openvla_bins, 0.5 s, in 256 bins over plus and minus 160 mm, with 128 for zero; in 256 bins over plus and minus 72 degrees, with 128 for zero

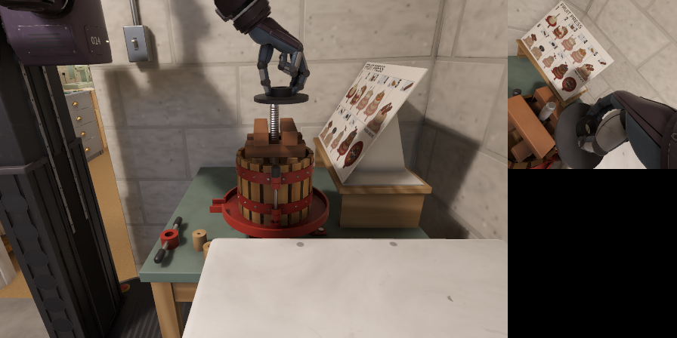R 49 -146 522, 2 92 38, 98 -10 18, 30, tips 14 17 104, 20 60 105, 5 60 105, -8 36 47, -18 35 43. Base. Camera 423, -3 -93 -38

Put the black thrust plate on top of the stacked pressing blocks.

123 115 178 128 127 128 48 128 128 128 128 128 128 128 128 128 128 128 128 128 128 128 128 128 128
